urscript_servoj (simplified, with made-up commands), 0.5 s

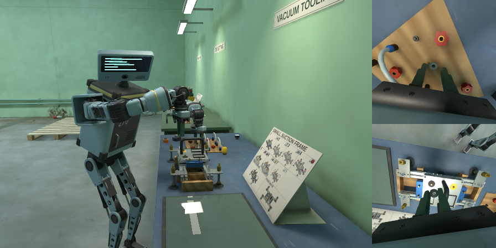R joints 114 27 -78 74 89 -105 -4, 578 -176 231, 0 0 -100, -78 63 0, 20. L joints 104 57 -96 103 -97 79 -57, 481 311 45, 2 0 -100, -97 26 -2, 36. Torso joints 458. Base. Camera 1100 -1242 529, -41 89 -20, 91 42 -1
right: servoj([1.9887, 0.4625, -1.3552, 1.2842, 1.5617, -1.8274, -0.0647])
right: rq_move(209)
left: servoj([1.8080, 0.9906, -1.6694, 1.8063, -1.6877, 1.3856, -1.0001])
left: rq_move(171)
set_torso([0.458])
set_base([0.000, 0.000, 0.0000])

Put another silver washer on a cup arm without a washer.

right: rq_move(254)
left: servoj([1.7852, 0.9770, -1.6742, 1.7802, -1.6938, 1.3670, -1.0098])
set_base([0.000, 0.000, 0.0003])
